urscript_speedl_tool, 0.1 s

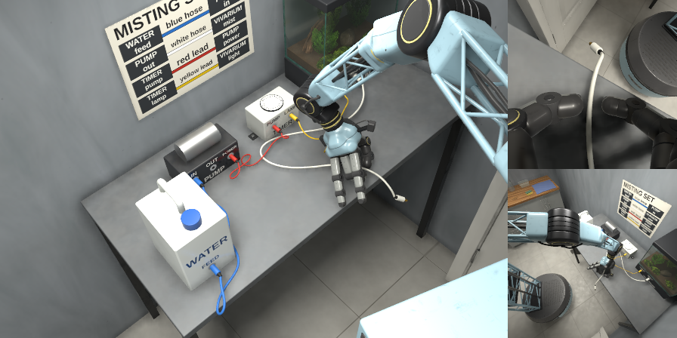R 226 1098 861, 51 81 -29, -39 -8 -92, 21, tips 0 -23 157, 30 125 157, 0 21 160, -30 126 156. Camera 1106, -6 78 63, 100 8 0

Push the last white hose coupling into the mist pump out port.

speedl(in_tool([-0.001, 0.000, 0.000, 0.00, 0.00, 0.00]), a=5)
rq_move(234)
set_thumb([0.000, 0.021, 0.001])
set_index([0.000, 0.000, 0.000])
set_middle([0.000, -0.015, 0.000])
set_ring([0.000, 0.000, 0.000])
